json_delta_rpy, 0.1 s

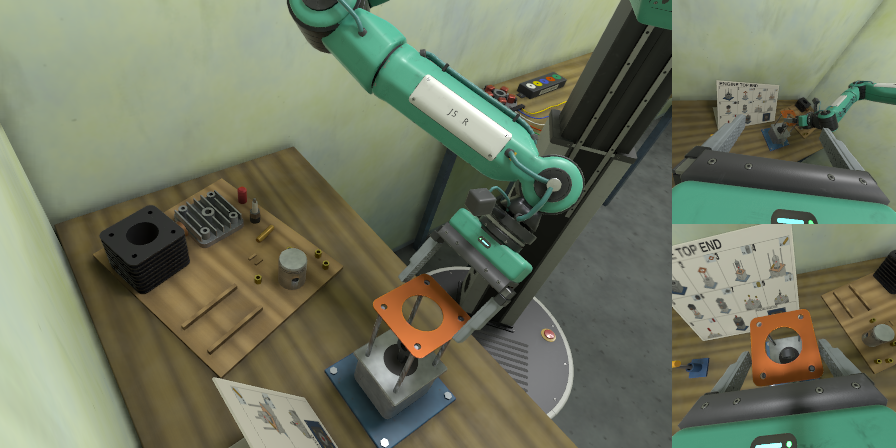R 497 -281 241, 51 -41 -76, -62 -78 1, 99. L 556 101 521, 18 -92 -34, -91 -29 29, 110. Camera 889 -359 754, -68 -12 -72, -29 95 11

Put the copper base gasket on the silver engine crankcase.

{"right": {"position": {"x": -0.3, "y": 0.1, "z": -2.1}, "grip": 0.89}}
